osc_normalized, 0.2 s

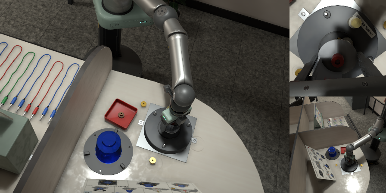R 757 71 82, 0 0 -100, -31 95 0, 79. Base. Camera 1218 -300 1169, -47 23 -85, 25 96 12

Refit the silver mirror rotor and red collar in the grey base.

[0.001, 0.001, -0.029, 0.000, 0.000, 0.000, -0.25, 0.000, 0.000, 0.000]
